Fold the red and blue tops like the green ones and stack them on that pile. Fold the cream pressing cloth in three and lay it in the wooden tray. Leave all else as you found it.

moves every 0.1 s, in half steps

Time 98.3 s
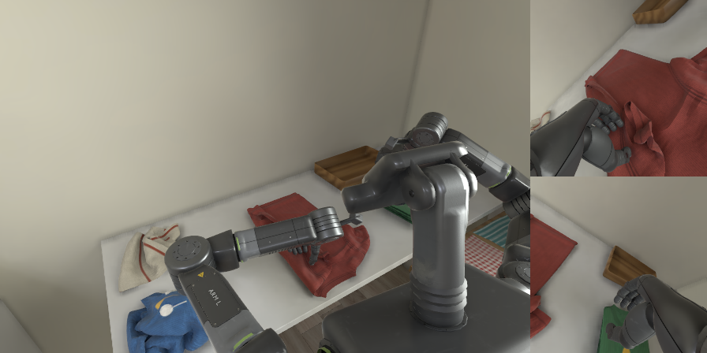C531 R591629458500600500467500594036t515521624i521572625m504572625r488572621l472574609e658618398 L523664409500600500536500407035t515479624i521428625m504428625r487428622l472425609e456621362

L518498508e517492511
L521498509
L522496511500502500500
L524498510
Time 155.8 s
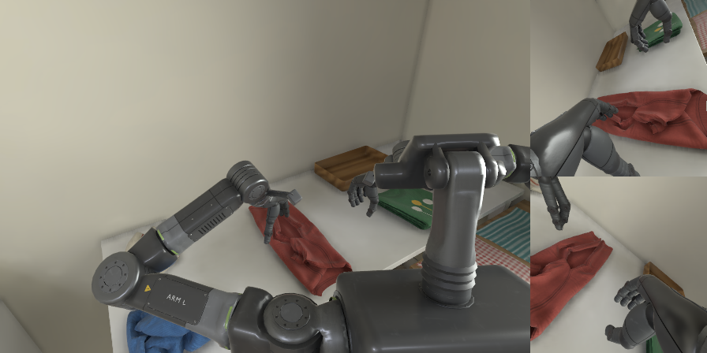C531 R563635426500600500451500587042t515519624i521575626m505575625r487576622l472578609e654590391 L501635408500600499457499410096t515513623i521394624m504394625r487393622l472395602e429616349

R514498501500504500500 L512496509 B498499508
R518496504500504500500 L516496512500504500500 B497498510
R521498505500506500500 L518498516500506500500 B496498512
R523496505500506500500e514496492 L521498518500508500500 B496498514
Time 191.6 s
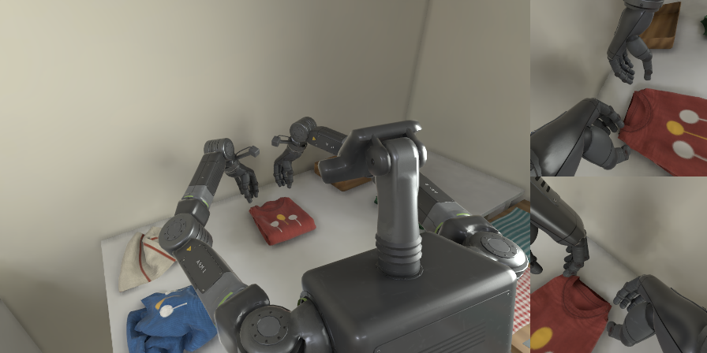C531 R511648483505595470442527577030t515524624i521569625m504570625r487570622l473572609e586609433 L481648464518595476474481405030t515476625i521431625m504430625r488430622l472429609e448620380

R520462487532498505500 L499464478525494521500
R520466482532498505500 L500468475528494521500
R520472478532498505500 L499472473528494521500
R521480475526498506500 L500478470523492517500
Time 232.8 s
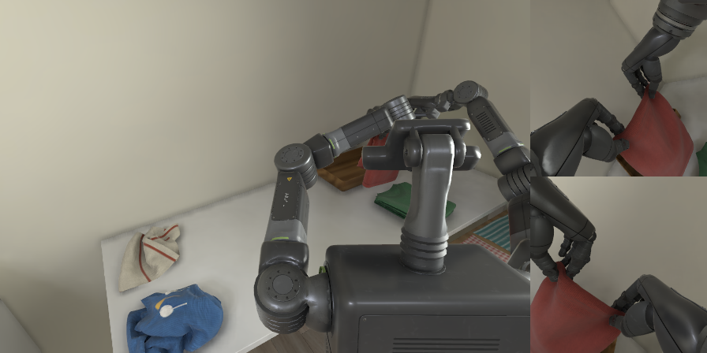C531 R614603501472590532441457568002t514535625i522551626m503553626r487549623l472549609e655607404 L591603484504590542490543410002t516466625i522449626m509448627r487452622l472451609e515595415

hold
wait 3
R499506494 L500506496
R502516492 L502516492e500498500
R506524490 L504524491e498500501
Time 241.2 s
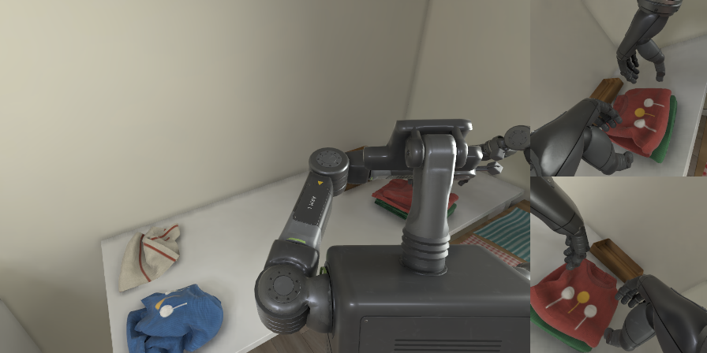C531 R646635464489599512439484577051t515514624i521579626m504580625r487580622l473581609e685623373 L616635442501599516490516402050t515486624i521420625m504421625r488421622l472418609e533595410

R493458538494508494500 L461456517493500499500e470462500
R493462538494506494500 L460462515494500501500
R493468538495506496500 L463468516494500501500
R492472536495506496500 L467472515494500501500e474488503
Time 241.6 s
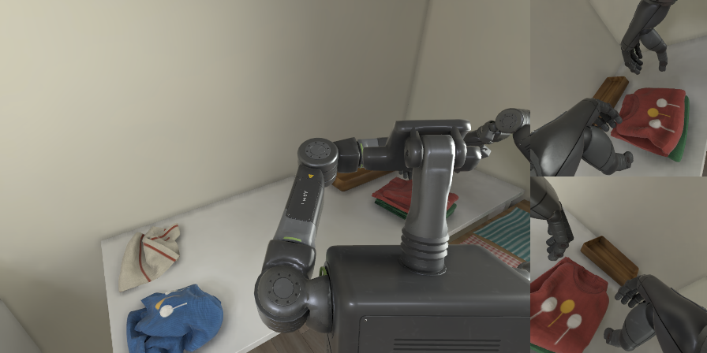C531 R645628471493599509441489580051t515514624i521579626m504580625r487580622l473581609e679618383 L610628445501599512490512401050t515486624i521420625m504421625r488421622l472418609e526589411

R493478533497506495500 L469478514496500500500e478476498
R495482525 L475482509496500500500e485476497
R498488513 L484488504e491486496
hold
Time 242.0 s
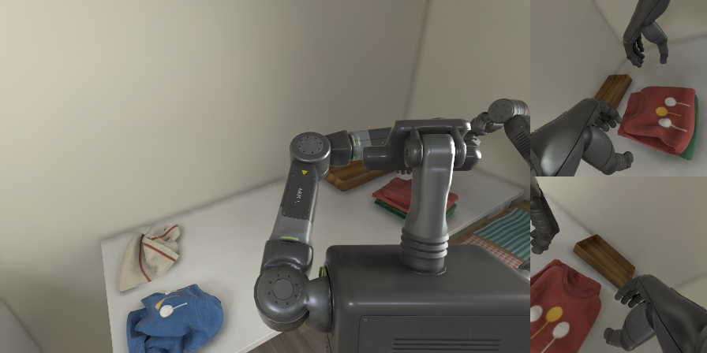C531 R645625477495600507444492582051t515514624i521579626m504580625r487580622l473581609e675615389 L604625448501600508490508401050t515486624i521420625m504421625r488421622l472418609e522585410

hold
R498496496
hold
hold
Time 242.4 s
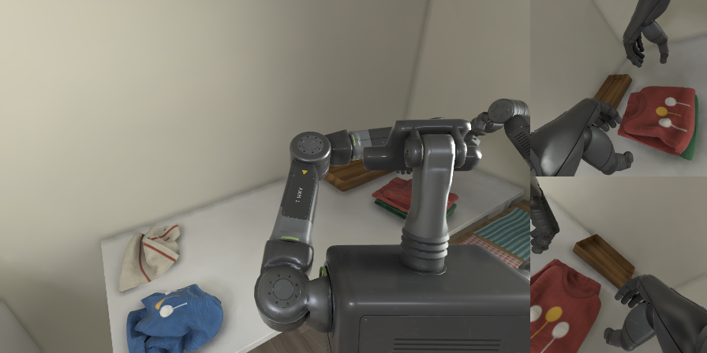C531 R645625477495600507444491582051t515514624i521579626m504580625r487580622l473581609e675615389 L604625448501600508490508401050t515486624i521420625m504421625r488421622l472418609e522585410

L496498497
R496496497 L495498498
hold
hold
hold
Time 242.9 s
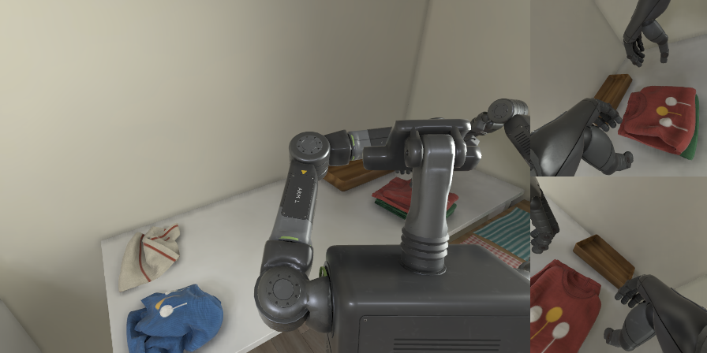C531 R645625477495600507444491582051t515514624i521579626m504580625r487580622l473581609e675615389 L604625448501600508490508401050t515486624i521420625m504421625r488421622l472418609e521585411

R493500499t500503500i500497500m500497500r500497500l500498500 L499502507t500497500i500502500m500503500r500503500l500502500
R488506502500498500500t500509500i500491500m500492500r500491500l500492500 L500506516t500492500i500508500m500508500r500509500l500507500
R482510505497496499500t500512500i500488500m500488500r500488500l500489500 L500510521t500488500i500512500m500512500r500513500l500511500
R481512506t500511500i500487500m500488500r500488500l500489500 L498510522t500489500i500511500m500512500r500512499l500511500
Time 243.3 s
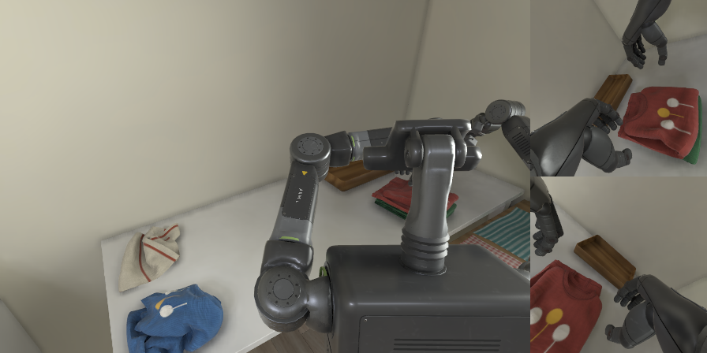C531 R643626478495600507443492582036t515521624i521572626m504573625r487572622l472574609e674616389 L604626451501600508490508401036t515479624i521428625m504428625r488429622l472425609e522586411

R481512506499496498500t500509500i500494500m500495500r500494500l500496500 L499512523498500501500t500490500m500505500r500506499l500509500
R482512505499496498500t500503500i500496500m500495500r500495500l500495500 L500512525t500497500i500504500m500505500r500503500
R481514506499494498500t500503500 L502514524497500499500t500497500i500504500
R479518507499494498500t500506498i500494499m500497499 L501516527t501493498i500504499m500503499r500501500
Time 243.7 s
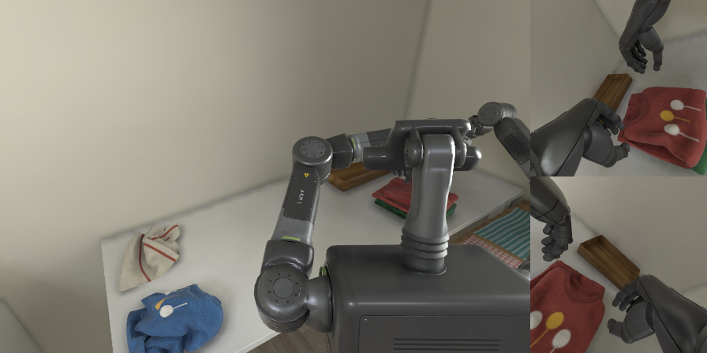C531 R640629479496600505440493580021t515529624i521564626m504565625r487564622l472567609e672616391 L605629455500600507489507401021t515472624i521435625m504436625r488435622l472433610e523589412

R476520506499494498500t500501500i500499500m500499500 L499520528t500499500i500501500m500501500
R479522507499494498500 L499522528500500500500t501493498i500503499m500502499
R479522507499494498500t500498501 L500524525497498499500t501486496i500507498m500504499
R481526506497494499500 L502526524t500499500i500499500m500501500
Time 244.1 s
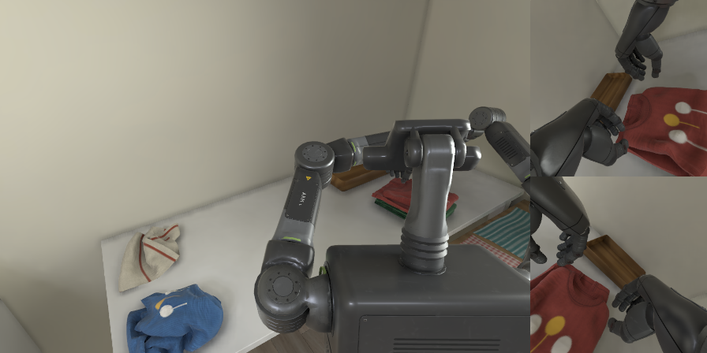C531 R636634481497600504437495577019t515530624i521563626m504564625r487564622l472566609e670618393 L605634461500600505490505401009t516463622i521440624m504439624r488436621l472433610e525593412

R481528503496494497500 L501528522497500499500t499506502i500497501m500498501
R484528504498492496500 L499528519t499510503
R486528503499492498500 L499528514498500501500
R489530501499492498500e494508506 L499528510e512514501
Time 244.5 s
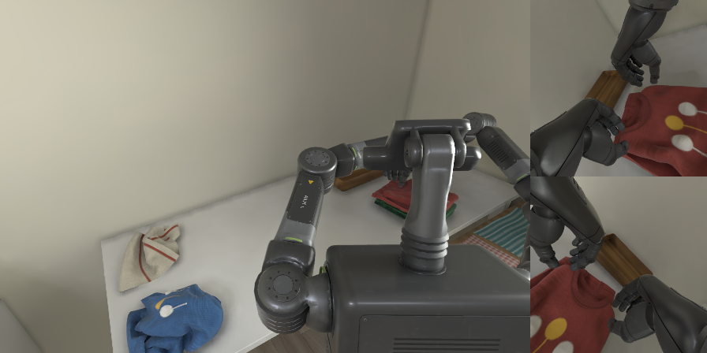C531 R633640482498600502433497574019t515530625i521563626m504564625r487564622l472566609e668621395 L605639465500600504490504401016t515469624i521437625m504437625r488436621l472434610e527597413

R493530499497494499500 L499530507497500499500
R496526497499496498500 L499528503
R496526497 L497528499
R497526499 L497526499
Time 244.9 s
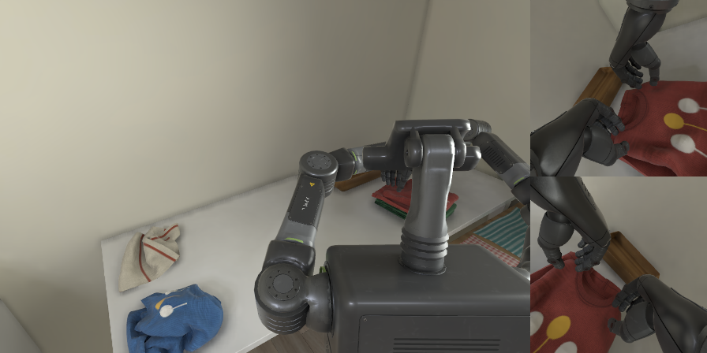C531 R632646483499600501431498572019t515530625i521563626m504564625r487564622l472566609e668622395 L606646467500600502490502401017t515469624i521437625m504437625r488436621l472434610e527600414

R499524498500498500500 L499524498
R498522496 L499524498
R498522496500500500500 L498522496
R496520497 L496522497
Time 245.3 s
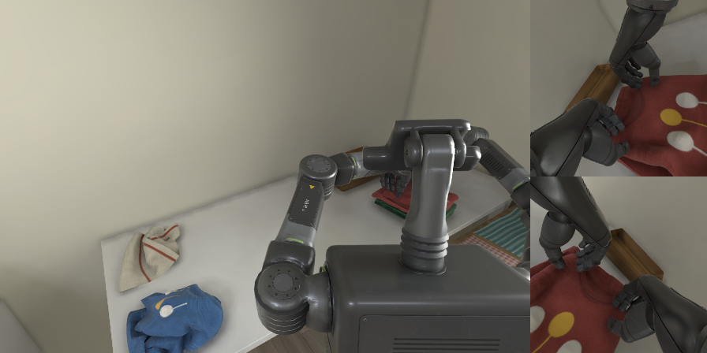C531 R632651482499600501430498572019t515530625i521563626m504564625r487564622l472566609e669625394 L606651467501600502490502401017t515469624i521437625m504437625r488436621l472434610e527603414

R497518499 L496518497e502524504
R497516499 L497516499e506526503
R499512498 L499510498e505522502
hold
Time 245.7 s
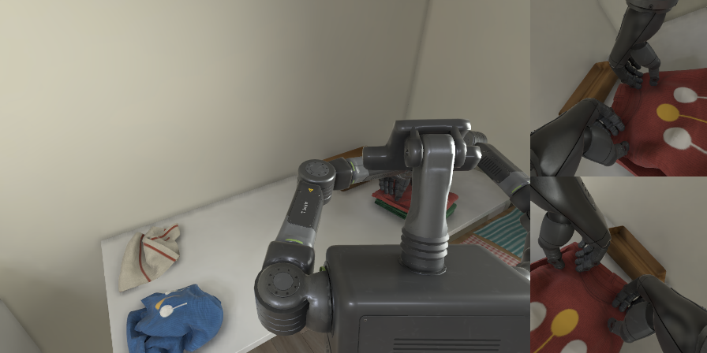C531 R632654483499600501431498572018t515530625i521563626m504564625r487564622l472566609e669627394 L606654467501600502490502401017t515469624i521437625m504437625r488436621l472434610e527606415

Rt499500500
Rt499500500 L497502499t500501500i500500501
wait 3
Ri499501500 Li500499500
R499500498 L499500498
hold
Rm500499500 L499498498
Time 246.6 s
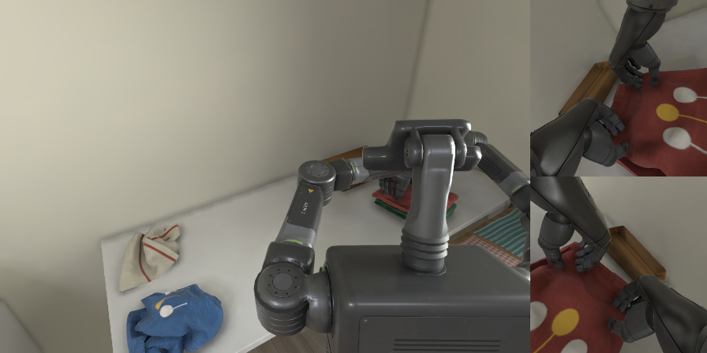C531 R632654483499600501431498572018t515530624i520563625m504563625r487564622l472566609e668627394 L606654467501600502490502401017t515470624i521437626m504437625r488436621l472434610e527607415

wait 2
R499500498i501501500
Rt499500500 Li501499500
hold
Ri500501500
Li500499500
R497500499m499500500 L496500497
R494500501 L493500499
R490500503m500501499 L489498501
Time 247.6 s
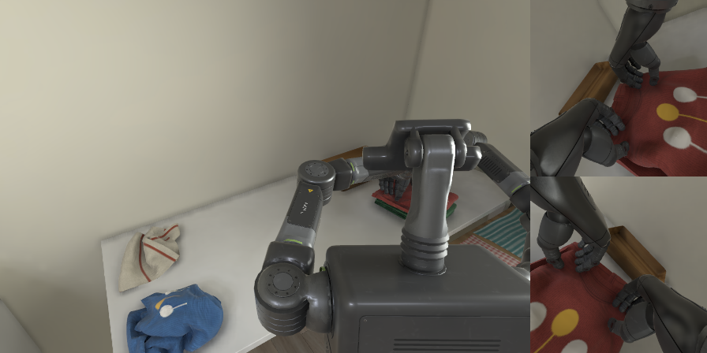C531 R632654483499600501431498572018t515530624i521563625m504563625r487564622l472566609e668627394 L606654467501600502490502401018t515470624i521436625m504437625r488436621l472434610e526607415

R486500503 L486498503
R486500503 L483500502i499500500
R486500503m500500501 L483500502t500501501
R487500505 L486498503
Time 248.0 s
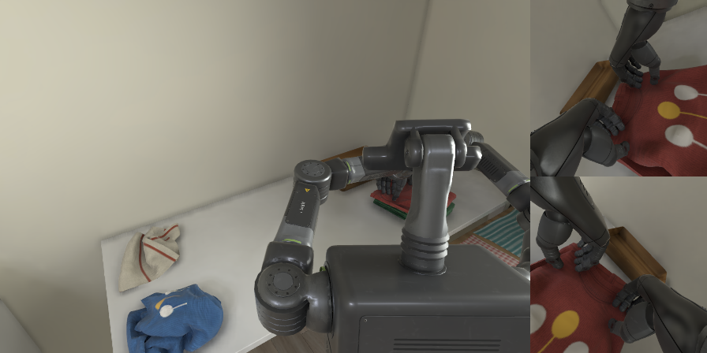C531 R630654484499600501431498572019t514530624i521564625m504564625r487564622l472566609e667626395 L603654467501600502490502401018t516470624i521436625m504437625r488436621l472434610e524607416

R487500505 L486498503
R486500503 L486500503t499500500
R486500503t501502499 L485500501t498500500
R486500503 L485500501
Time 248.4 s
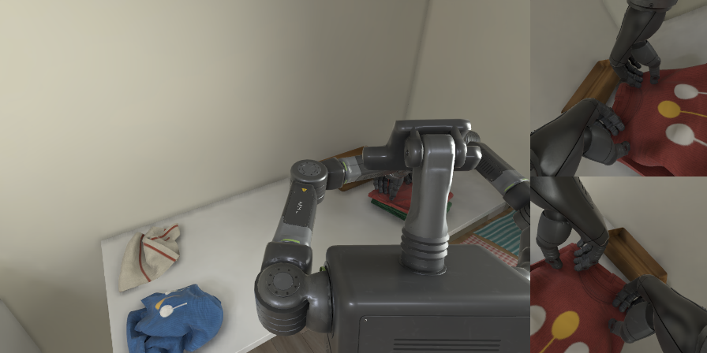C531 R628654485499600501431498572019t514530624i521564625m504563625r487564622l472566609e666626397 L601654468501600502490502401018t516470625i521436625m504437625r488436621l472434610e522607416

R487500505 L485498501
R488500504i500500501 L486498503t498500499i501500500
R492500502 Lt498500499
hold
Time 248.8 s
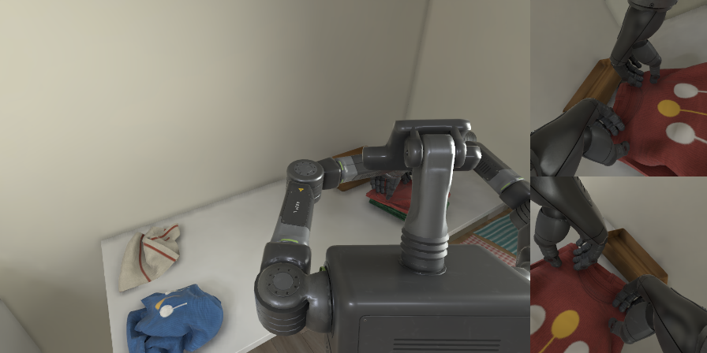C531 R626654486499600501431498572018t515530624i521563626m504563625r487564622l472566609e664626398 L599654469501600502490502401018t515470625i521436625m504437625r488436621l472434610e520607417

R496500497t501501501
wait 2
R497492499500504500500i500500499 L499490498
R497480499499510498500 L499478498
R496466497499516498500 L496464497500500500500
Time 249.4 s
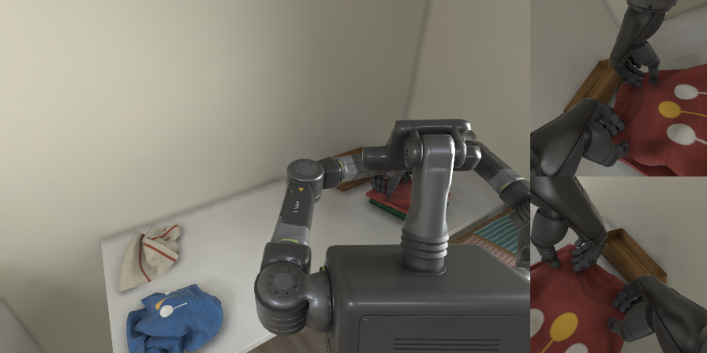C531 R626653486499600501433499574017t515531625i521563625m504563625r487564622l472566609e664626398 L599653469501600502490502401018t514470624i521436625m504437625r488436621l472434610e520606417

R498458496499518498500 L498458496
R498452496499518498500t500499500 L498452496t501500500
R499452498499516498500 L500452496498500501500
R503448496500512500500 L499450489
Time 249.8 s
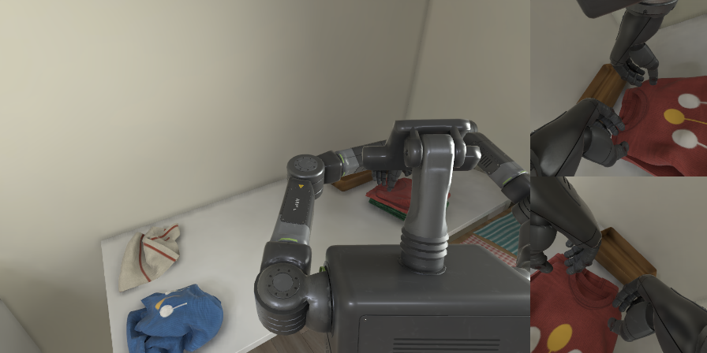C531 R626646486500600500441500581017t515531625i521563625m504563625r487564622l472566609e665622398 L599645469500600502490502401018t514470624i522436625m504437625r488436621l472434610e521602416

R510448490 L499448482
R521446484 L500448470e501468493
R530448479 L500448459
R538450477 L500452450
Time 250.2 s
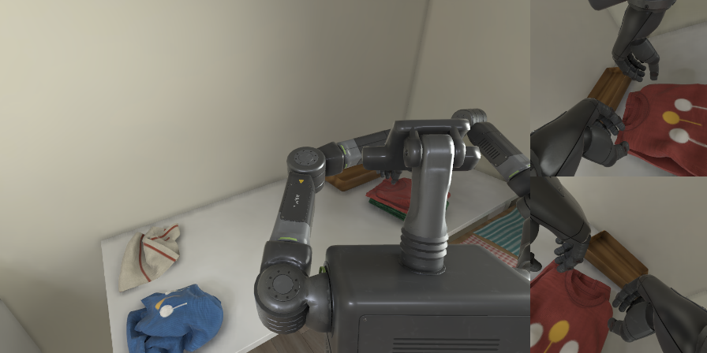C531 R629636484500600500444500583018t515530625i521563625m504563625r487564622l472566609e666618397 L599636465500600501490501401018t515470624i522436625m504437625r488436621l472434610e520596415

R541456475 L503456442
R541462475 L503464442e495472491
R541470475 L503470444500500500500e495462487
R539474476 L501474447e500462487
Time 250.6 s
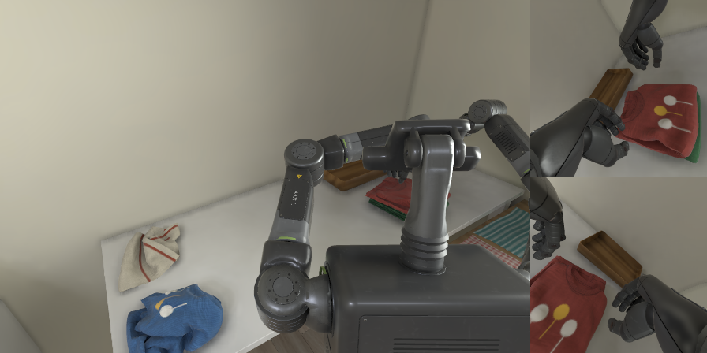C531 R638628479500600500444500583018t515530625i521563625m504563625r487564622l472566609e670615394 L600628453500600502490502401018t515470624i522436625m504437625r488436621l472434610e519590413

R535478476 L503478451e499474489
R524482482 L501486463
L498492480
hold
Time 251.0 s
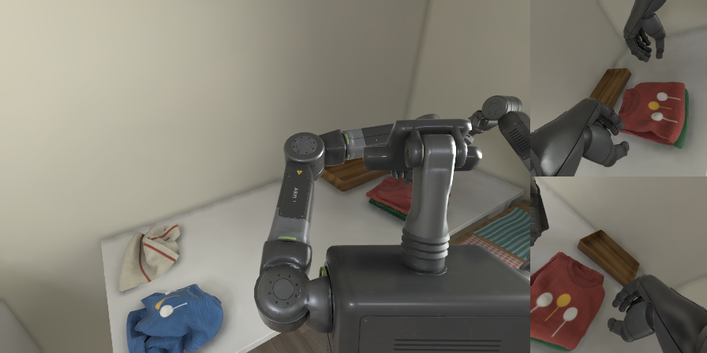C531 R644625476500600500444499583018t515530625i521563625m504563625r487564622l472566609e672614391 L600625446500600502490502400018t515470624i522436625m504437625r488436621l472434610e519586411

hold
hold
B500500501
B498502507
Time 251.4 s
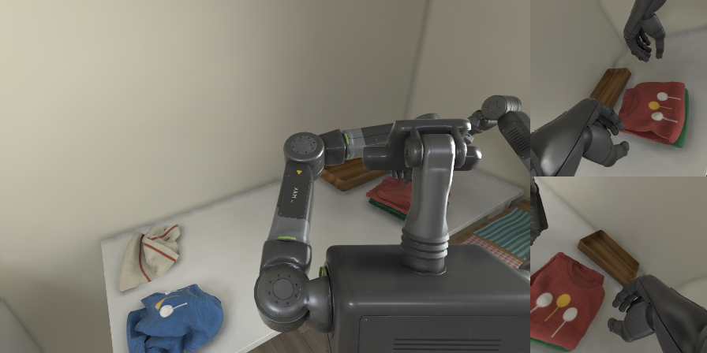C531 R643625476500600500444500583018t515530625i521563625m504563625r487564622l472566609e672614391 L600625446500600502490502400018t515470624i522436625m504437625r488436621l472434610e519586411

B494506519
B490510532
B487514545
B484517555
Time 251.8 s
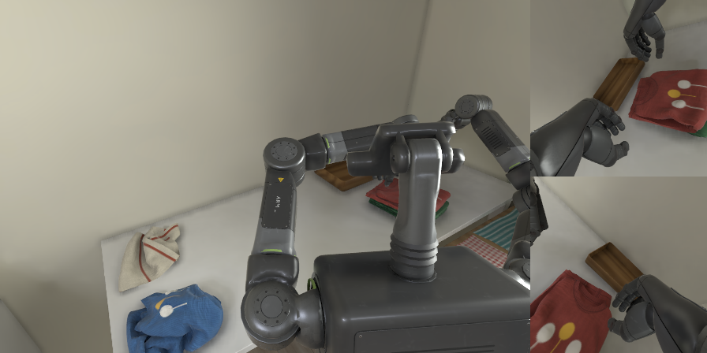C531 R621625480500600500435500576018t515530625i521563625m504563625r487564622l472566609e661614397 L581625446500600502501502400018t515470624i522436625m504437625r488436621l472434610e506586404

B481520564
B479521570
B477522575
B476523578
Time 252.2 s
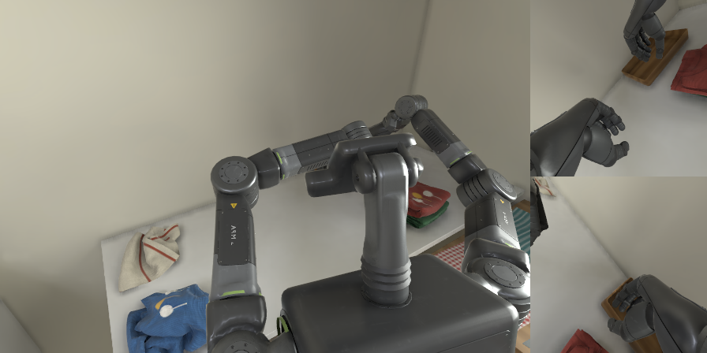C531 R581625481500600500422500563018t515530625i521563625m504563625r487564622l472566609e633614408 L548625440499600501519501402018t515470624i522436625m504437625r488436621l472434610e480586383

B476523577
B477522575
B479521571
B481520566
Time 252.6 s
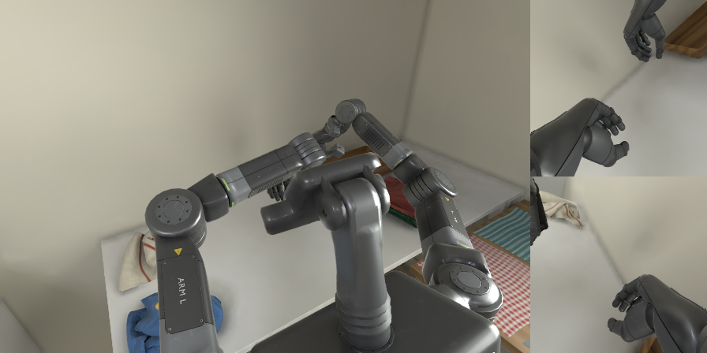C531 R528625470500600500409500542018t515530625i521563625m504563625r487564622l472566609e600614412 L507625422499600501543502410018t515470624i522436625m504437625r488436621l472434610e457586354

B483517556
B486514546
B490511535
R502498499500500500500 B494507523
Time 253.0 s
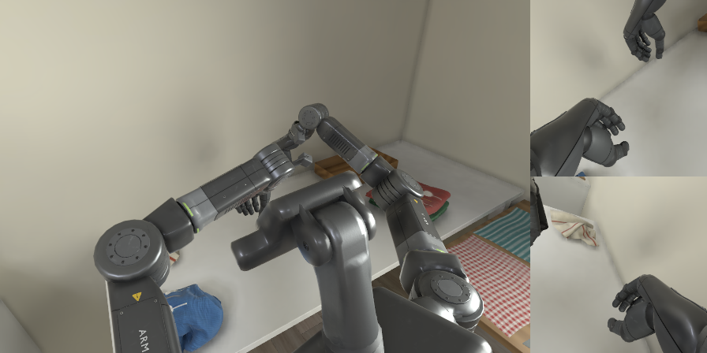C531 R503625460500600500405500530018t515530625i521563625m504563625r487564622l472566609e580614412 L488624410499600501554502416018t515470624i522436625m504437625r488436621l472434610e446586333

R500500500 B497503511
hold
hold
hold
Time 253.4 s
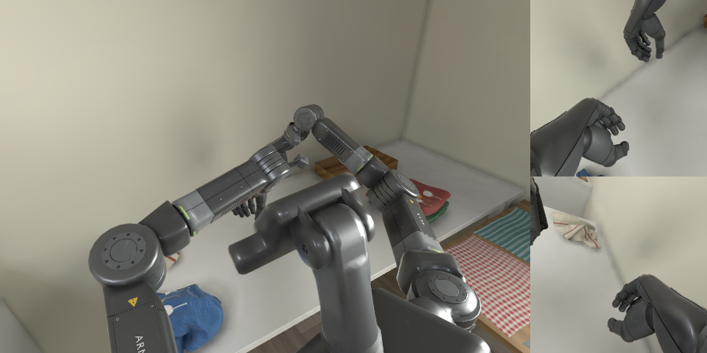C531 R501625460500600500404500529018t515530625i521563625m504563625r487564622l472566609e577614411 L487625409499600501555501416018t515470624i522436625m504437625r488436621l472434610e445586331

hold
hold
hold
hold
R493496483t500498500i500502501m500502500r500502500l500502500 L483496486500502500500t500503500i499498500m500497500r500497500l500498500
